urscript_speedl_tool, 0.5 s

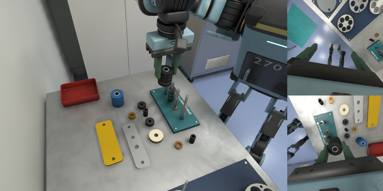R 67 330 428, 0 100 0, -93 0 -36, 41. L 366 275 159, 0 100 0, -78 0 63, 110. Base. Camera 491, 0 71 71, 100 -1 0

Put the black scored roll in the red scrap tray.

speedl(in_tool([-0.109, 0.153, 0.001, 0.00, 0.00, 0.00]), a=5) # right
rq_move(182) # right
speedl(in_tool([0.000, 0.000, 0.000, 0.00, 0.00, 0.00]), a=5) # left
rq_move(0) # left
set_base([0.000, 0.000, 0.000])
